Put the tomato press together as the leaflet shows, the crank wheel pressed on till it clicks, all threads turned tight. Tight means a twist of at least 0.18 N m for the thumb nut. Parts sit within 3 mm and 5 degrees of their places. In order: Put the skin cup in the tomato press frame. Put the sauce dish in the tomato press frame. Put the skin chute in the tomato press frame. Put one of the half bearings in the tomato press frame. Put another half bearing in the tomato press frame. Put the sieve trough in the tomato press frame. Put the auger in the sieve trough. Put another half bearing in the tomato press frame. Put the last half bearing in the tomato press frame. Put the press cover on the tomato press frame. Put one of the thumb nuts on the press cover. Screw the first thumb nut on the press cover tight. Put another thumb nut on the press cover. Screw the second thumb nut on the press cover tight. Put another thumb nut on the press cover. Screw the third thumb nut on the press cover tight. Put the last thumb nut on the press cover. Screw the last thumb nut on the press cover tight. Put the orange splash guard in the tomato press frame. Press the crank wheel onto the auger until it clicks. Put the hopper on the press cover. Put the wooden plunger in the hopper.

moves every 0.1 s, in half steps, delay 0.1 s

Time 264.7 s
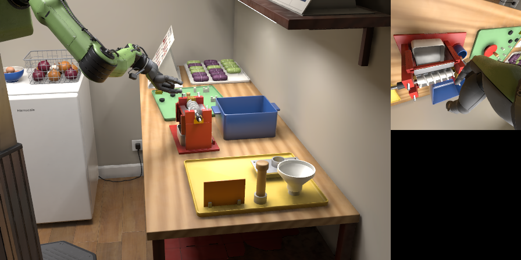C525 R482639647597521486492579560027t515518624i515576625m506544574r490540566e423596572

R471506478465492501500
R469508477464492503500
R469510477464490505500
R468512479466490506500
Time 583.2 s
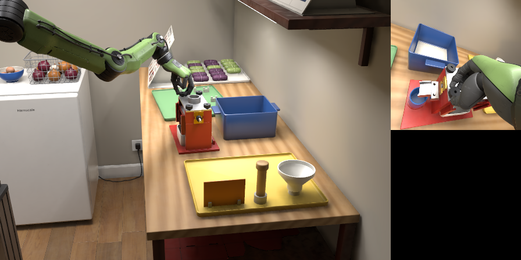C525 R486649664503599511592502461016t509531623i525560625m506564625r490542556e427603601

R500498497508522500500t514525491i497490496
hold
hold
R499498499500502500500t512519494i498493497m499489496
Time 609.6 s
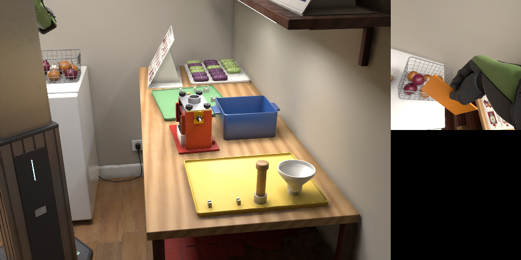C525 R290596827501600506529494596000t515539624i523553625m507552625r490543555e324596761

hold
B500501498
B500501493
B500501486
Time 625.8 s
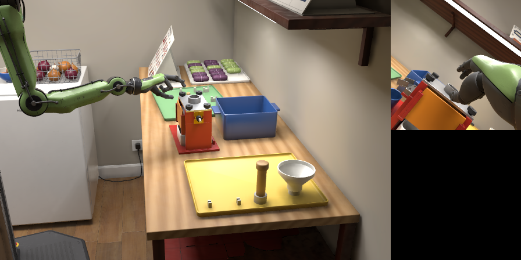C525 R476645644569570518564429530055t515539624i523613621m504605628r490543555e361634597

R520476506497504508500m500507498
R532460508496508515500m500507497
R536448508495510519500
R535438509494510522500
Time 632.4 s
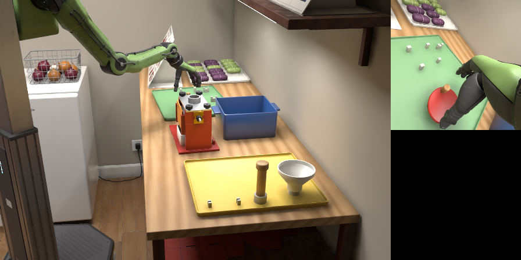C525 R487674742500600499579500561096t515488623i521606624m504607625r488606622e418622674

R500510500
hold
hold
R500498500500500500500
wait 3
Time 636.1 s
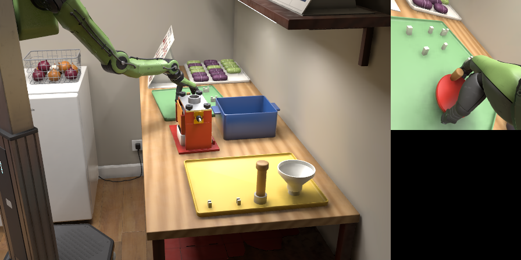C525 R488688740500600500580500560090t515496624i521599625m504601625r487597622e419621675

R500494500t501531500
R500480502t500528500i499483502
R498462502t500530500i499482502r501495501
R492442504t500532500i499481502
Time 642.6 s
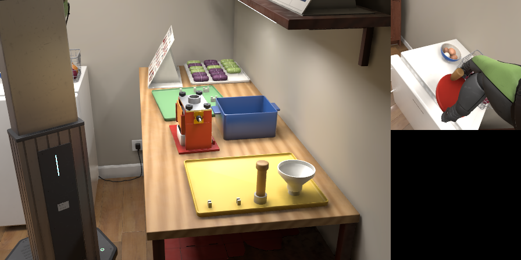C525 R293643797496600497455501589088t515497624i521599625m504601625r487597622e345628727

R504496497 B461502450
Rt501533499m501491500 B455502444
R501498498 B450503437
B446503432
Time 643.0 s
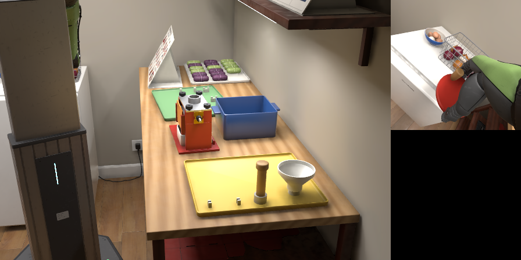C525 R323643789496600498469501595088t515497624i521599625m505601625r487597622e366628710

R503496497t500531500i498482502r500496500 B442504426
R501498497500500500500t500529500i498483502m500492501 B437504422
Rt500527501i498484502 B435505419
Rt500530500i499482502r501495501 B433505416
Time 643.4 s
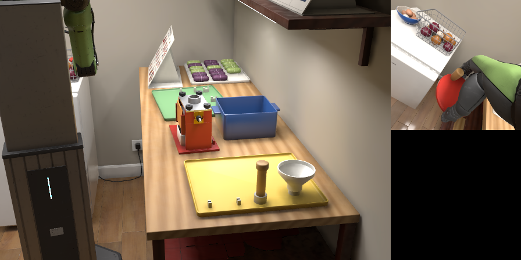C525 R373643763495600499494501600089t515497624i521599625m504601626r487597622e390628680

Rt500532499i499481502m501491500 B433506415
Rt500535499i499479502m501490500 B432506415
Rt500534499i499480502 B433506417
Rt500532500i499481502r501496500 B435505421
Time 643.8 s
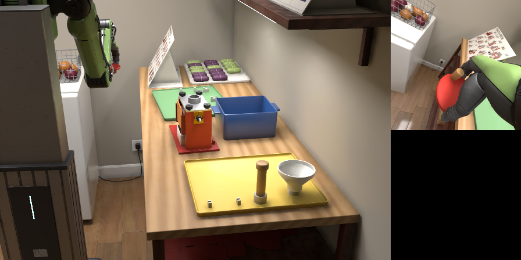C525 R408643731495600500516501599088t515497624i521599625m504601625r487597622e409628642

R499498501m501491501 B437505423
B440505425
Rt500534499m500491500r501495500 B443505430
Rt500536499i499479502m500490500 B448504437
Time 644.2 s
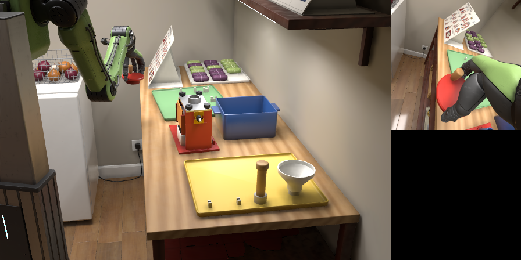C525 R436643691495600501538501592088t515497624i521599625m504601626r487597622e417628604

B453503444
R498500504 B459503450
R498500504 B465502457
B471502466
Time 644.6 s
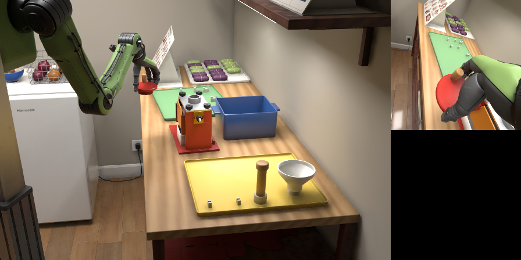C525 R450642660495600502552501585088t515497624i521599625m504601625r487597622e418628577

Rt500535499i499480502r501494501 B478502474
R499500504 B485501483
B493501492
R500502506
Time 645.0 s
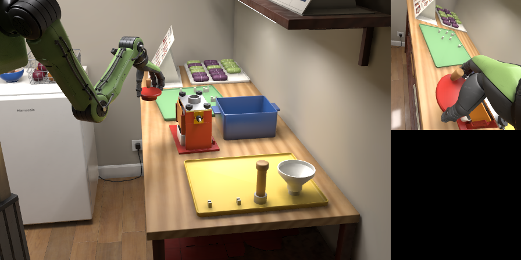C525 R452642648495600503556501583088t515497624i521599625m504601625r487596622e416628568

hold
hold
hold
hold
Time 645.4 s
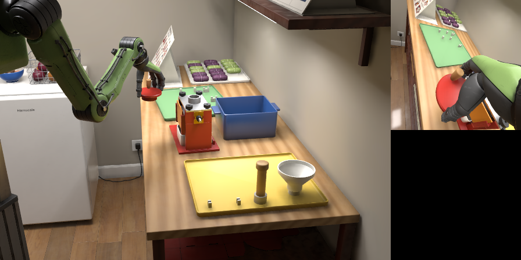C525 R453643649495600502556501583088t515497624i521599625m504601625r487596622e416628568

hold
hold
Rt500534499m501491500r501495500
hold
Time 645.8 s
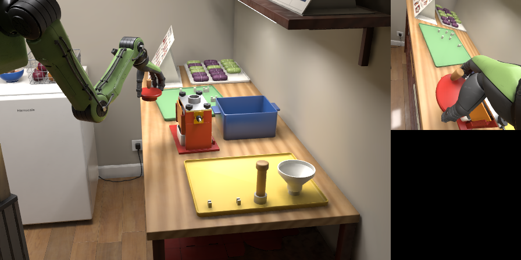C525 R453643649495600502557501582088t515497624i521599625m504601625r487597622e416628568

hold
R499466504 B500500500
R501430511
R502404513502500501500t500533499i498481501
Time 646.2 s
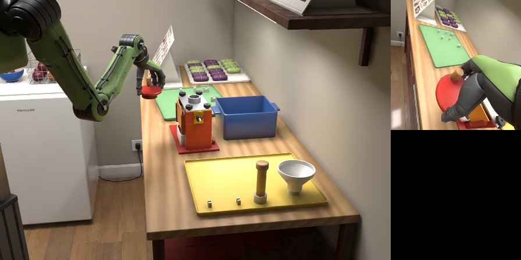C525 R453636649495600503557501582088t515497624i521599625m504601625r487597622e418626571

R503402509502504501500
R515422501508514503500
R530452491513526504500t499532500i499482502
R540480486515532505500t499530500i499483502m501492500
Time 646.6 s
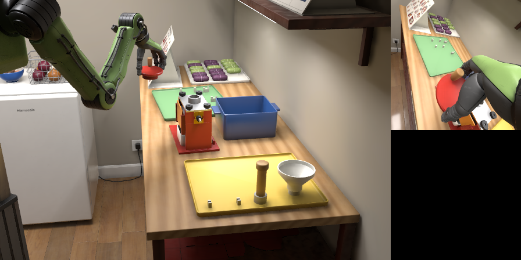C525 R457619650494599510567497574088t515496624i521599625m504601625r487597622e423621576

R544496487517532506500t499527500i499485502m501493500
R544506487520532504500
R544506487522532505500
R543504485522532505500t500525501i499486502m500493501
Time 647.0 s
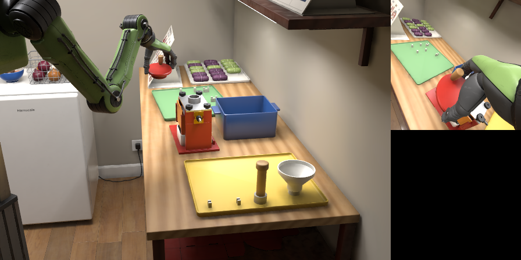C525 R466620648494597523581491558089t515496624i521599625m505601625r487597622e428623569

R544500483522530503500t500522501i499487502m500494501r500496501
R542498480524528504500t500521501i499488502
R542496480524528504500
R542494480526526504500t500523501i499486502
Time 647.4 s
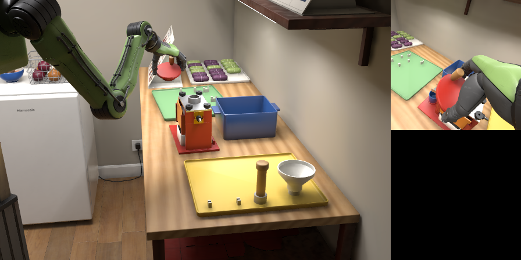C525 R476620645499591543592485535089t515496624i521599625m504601626r487597622e433624560

R542494482528526505500t500524501r501497500
R540494482528524505500
R540496480530522506500
R543498478532522504500
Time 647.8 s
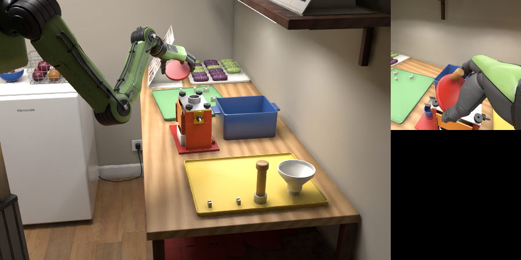C525 R485618642504579561597483515089t515496624i521599625m504601626r487597622e438625550

R543502478532520506500
R541508478532518506500m501493500r501496501
R542512476534514507500
R542520474535512509500
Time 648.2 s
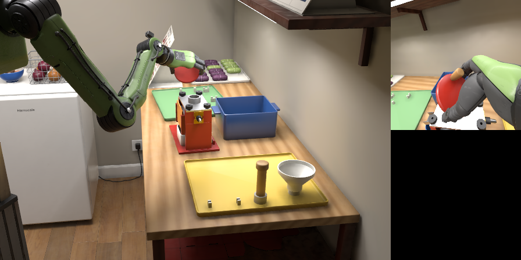C525 R493619638508566575599486501089t515496624i521599625m504601625r487597622e442623538

R542524470536510512500
R539530464535506514500
R536532461535502514500
R533532458533498515500
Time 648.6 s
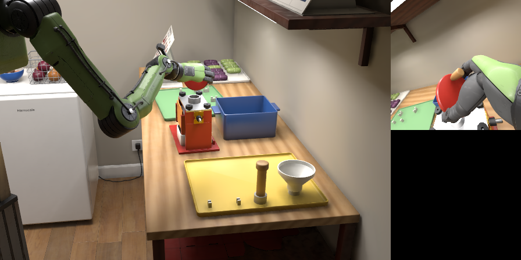C525 R501625632507545589600496495089t515496624i521599625m505601625r487597622e446620523

R528530454532496519500t501523501i499487501m500494500r501497500
R520528452530494523500
R516526451528490524500
R513524449525488525500t501521501i499488502
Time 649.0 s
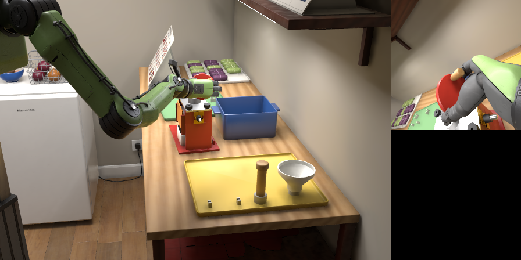C525 R506631621495523597599514502089t515496624i521599625m504601625r487597622e450613510

R509522448523488527500t501519502i499489502m500495501
R503518446520486528500t501517502i499490502
R503520446518486529500m501496501
R505538447516492528500t501522501i499487502m501494500
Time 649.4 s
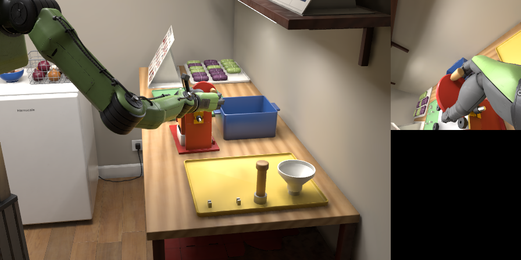C525 R506635609483506598593533514089t515496624i521599625m504601626r487597622e453605501

R508558450513498523500t501533500i499482502m501491500r500495501
R505582466510506514500t502538498i499478502m500489500r500494501
R498594487505512504500t502536499i499479502
R488590504500514500500t501534499r501495501
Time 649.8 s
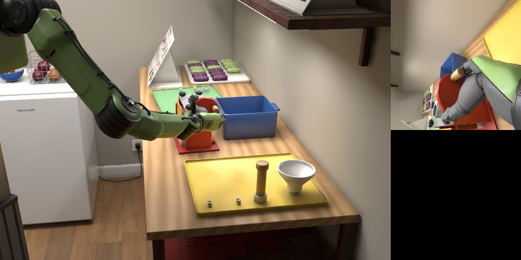C525 R507652603487498599591540512088t516497624i521599625m504601625r487597622e447613503

R484572511498510499500i499480502m501490500
R489542509498506499500
R495516503
hold
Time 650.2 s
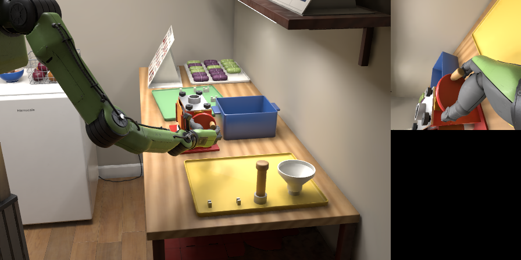C525 R505660605491499600591540508088t516497624i521599625m504601625r487597622e441619509

hold
R499496502501494485500
R500496506501490473500
R500496506501488466500
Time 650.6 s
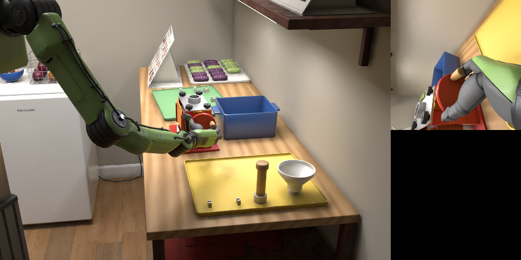C525 R505660605487500599594531512088t516497624i521599625m504601625r487597622e441620510

R498496506501490465500
R497498508503492465500
R495498509503494472500
R496498507501496484500t499533499i499479502r501496500
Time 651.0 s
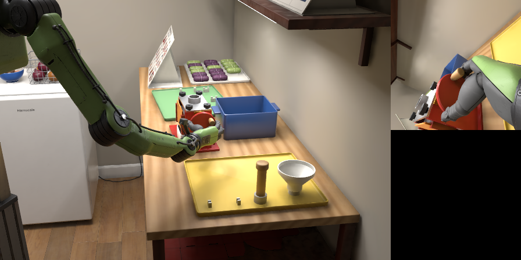C525 R505659607481503598598508518088t516497624i521599625m504601625r487597622e441622516

hold
R500500500501500498500
hold
hold
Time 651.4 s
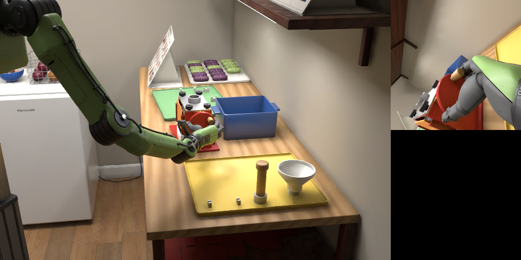C525 R504659607481503598598504519088t514497624i521599625m504601625r487597622e441622517

R497498508501500498500
R498498512501500496500
R497498516502500494500
R498500514503500492500
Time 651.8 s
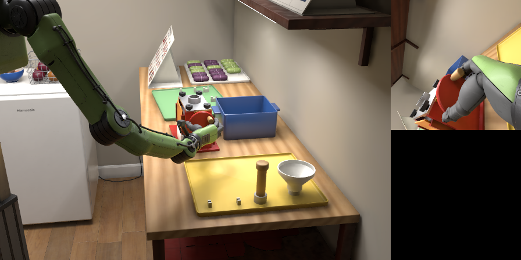C525 R504659609481503598598502519088t514497624i521599625m504601625r487597622e441622519

R497500508502500494500
Rt502533500i499480502r501495501
hold
hold
R498500506501500496500t503534499
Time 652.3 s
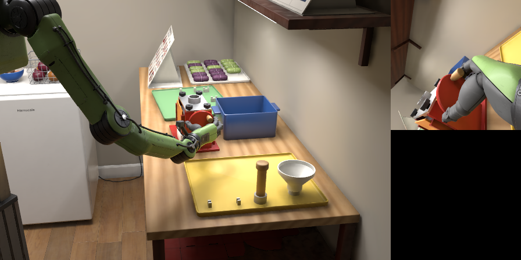C525 R504659610481502598598499519088t514497624i521599625m504601625r487597622e441623520

R496500513501500490500
R495500515502500486500
R495498515502500486500
R496498513504500487500
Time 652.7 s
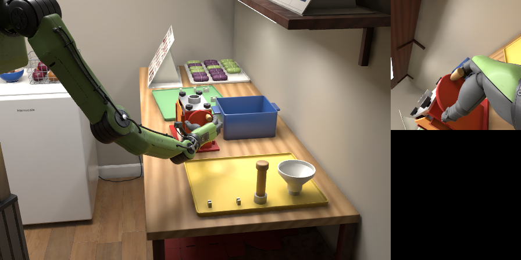C525 R503659612481502598598490519088t515497624i521599625m504601625r487597622e440624524

R496498511504500489500
R494498517501500490500t501532500i498481502r501496500
R493498521501502492500m500491501
R494498519502500494500t500531500i499482502
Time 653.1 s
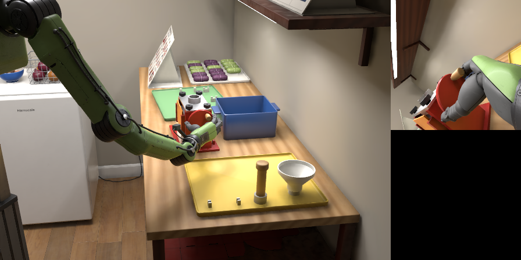C525 R503660613482503598597483518088t516497624i520599625m504601625r487596622e440624528

R494496519501500498500t499530500
R496496511500500506500r501496500
R497496501500498513500
R499496497497498516500
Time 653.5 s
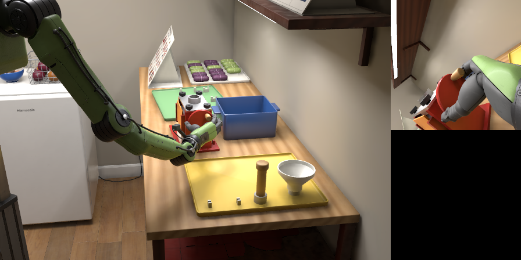C525 R503660613482502598597488519088t515497624i521599625m504601625r487597622e440624526

R500498494497500516500r501494501
R501498490497500514500
R502498488499500510500
R502498488498500506500t501531500r501495501
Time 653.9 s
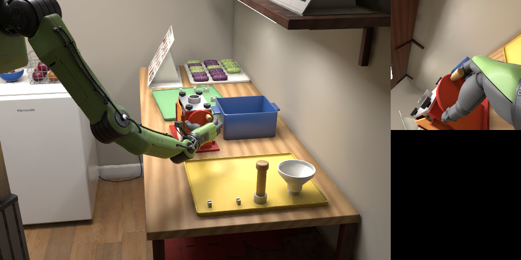C525 R504659612481502598598496519088t515497624i521599625m504601625r487597622e441623522

R501498490499500504500
hold
R499500496499500502500
Rt501533499i499481501m501490500r501496500
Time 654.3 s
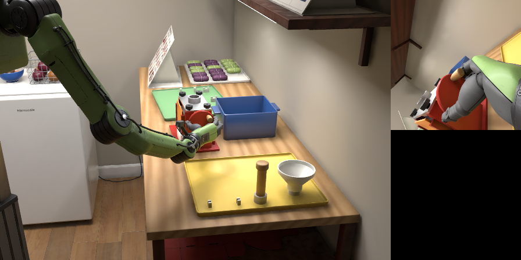C525 R504659611481502598598499519088t515497624i521599625m504601626r487597622e441623521

hold
R499498497
R497498501502500494500t501531500i499482502r501495501
R497498508504500489500t501527500i499484502m501491500
R496500513502500486500t501525501i499485502m501492501
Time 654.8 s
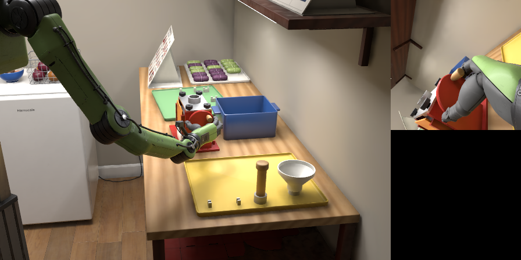C525 R504659611481502598598493519088t514497624i521599625m504601625r487597622e440624522

R495500515502500486500r501496500
Rm500493501r501497500
R499498504t501527500
Rt500528500i499484502m500493500r501496500
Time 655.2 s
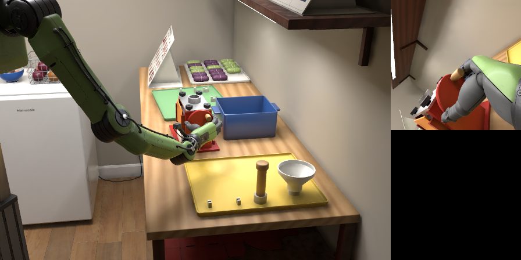C525 R503660613482502598598488518089t515496624i521598625m504601626r487597622e440624526

hold
Rt500520501i499488502m501494500r501497500
Rt500507501i500496501m500498501r500499500
Rt500499500i500501500m500501500r500501500
Rt500498500i500502500m500502500r500502500
Rt500497500i500503500m500503500r500504500
R497500501t500497500i500504500m500503500r500505500
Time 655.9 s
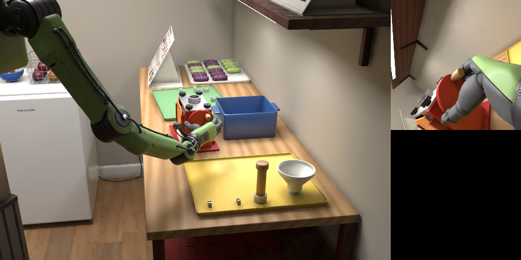C525 R503659613482502598598488519093t514493624i521601625m504603625r487598622e440624526

Rt501493499i500505499m500503500r500506500
Rt501495499r501506500
hold
hold
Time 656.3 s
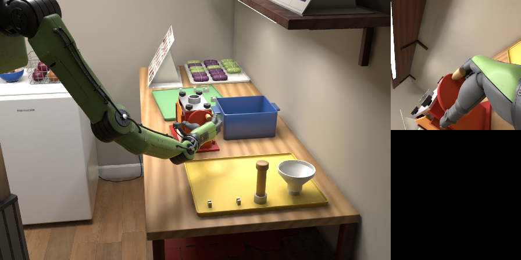C525 R503659613481502598598488519096t515487623i521607624m504606625r487606622e440624526

Ri500499500
Rt500501500
hold
hold
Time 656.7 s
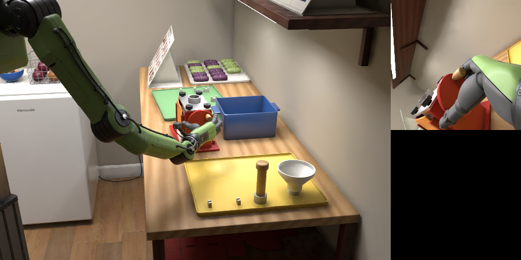C525 R503659613481502598598488519096t516488623i521605624m504606625r488607622e440624526

hold
hold
hold
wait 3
R501500490499500510500
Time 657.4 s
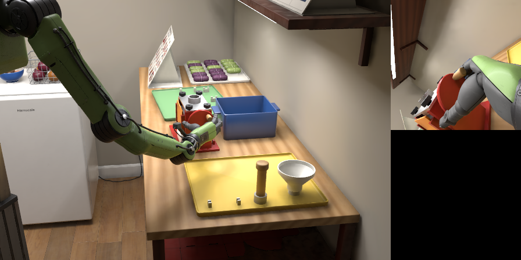C525 R503659613482502598598488519096t516488623i521606624m504606625r488607622e440624526

R503500478495500522500
R508498465495500528500
R508498456494500530500
R508500450494500530500
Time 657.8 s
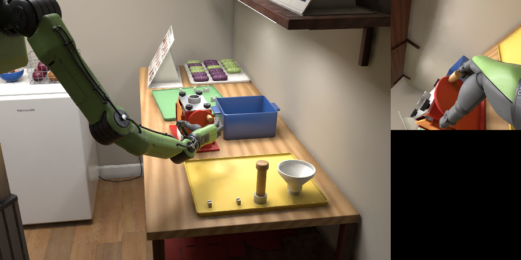C525 R504659607481502598598507519096t516488623i521606624m504606625r488607622e441622516

R508500450495500528500
R507500466496500518500
hold
hold
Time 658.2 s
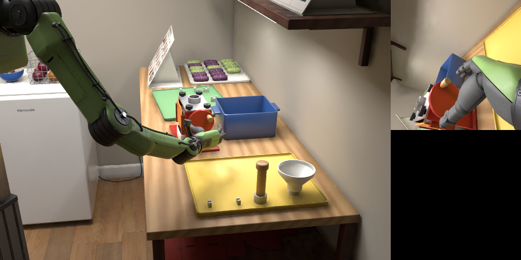C525 R506659599481502598596521518096t516488623i521606624m504606625r488607622e443618509

hold
hold
hold
hold
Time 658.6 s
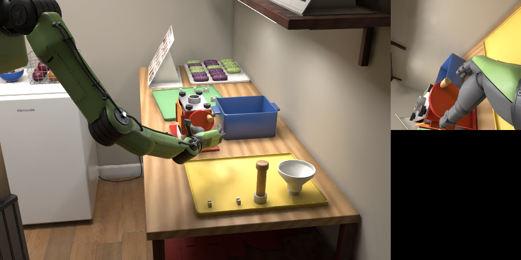C525 R506659600481502598596520518096t516488623i521606624m504606625r488607622e443618509

hold
hold
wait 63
R506480496500496500500
R513456492502492501500
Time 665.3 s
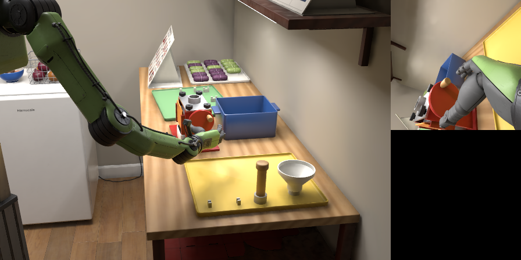C525 R506658599480502598596520519096t516488623i521606624m504606625r488607622e444617508

R518430491502488501500
R517414493502484501500
R511400499499480502500
R508396509495478503500
